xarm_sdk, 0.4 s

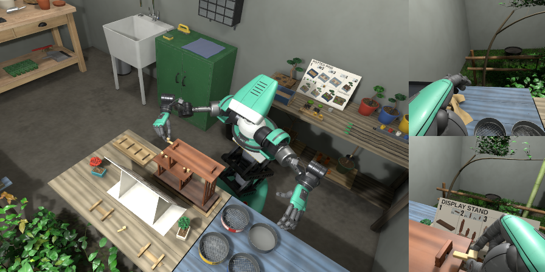R 658 -103 1133, 6 56 -82, 94 26 24, 2, tips 15 34 124, 16 58 125, 6 44 65, -9 39 59, -20 38 54. L 551 533 1199, 44 -34 -83, -75 -64 -13, 96, tips 15 31 112, 21 -124 112, 4 -124 114, -12 -125 109, -29 -121 88. Base. Camera 1185 727 2112, -50 -52 -69, -78 63 9
right.set_servo_cartesian([657.9, -103.1, 1132.7, 163.9, -30.9, 113.7])
right.set_gripper_position(20)
right.move_thumb(15.0, 33.7, 123.8)
right.move_index(15.8, 57.9, 125.2)
right.move_middle(6.5, 44.0, 65.5)
right.move_ring(-9.3, 39.4, 58.8)
right.move_little(-20.4, 38.4, 54.0)
left.set_servo_cartesian([551.1, 533.3, 1199.3, -170.8, -32.3, -54.3])
left.set_gripper_position(850)
left.move_thumb(15.0, 30.9, 111.7)
left.move_index(21.2, -123.5, 112.1)
left.move_middle(4.4, -124.1, 113.7)
left.move_ring(-12.5, -124.8, 109.4)
left.move_little(-29.2, -120.8, 88.5)
base.move(0.0, 0.0, 0.0)

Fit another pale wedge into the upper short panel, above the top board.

right.set_servo_cartesian([657.4, -100.6, 1127.6, 163.2, -30.9, 114.0])
right.set_gripper_position(0)
right.move_thumb(16.1, 44.7, 120.1)
right.move_index(17.9, 48.0, 121.3)
right.move_middle(6.4, 43.9, 65.0)
right.move_ring(-9.4, 39.6, 58.4)
right.move_little(-19.8, 38.3, 54.2)
left.set_servo_cartesian([550.5, 532.8, 1200.0, -170.8, -32.3, -54.4])
left.move_thumb(14.7, 31.2, 111.5)
left.move_index(21.2, -123.9, 111.7)
left.move_middle(4.4, -124.2, 113.6)
left.move_ring(-12.4, -124.8, 109.4)
left.move_little(-29.8, -121.1, 88.2)
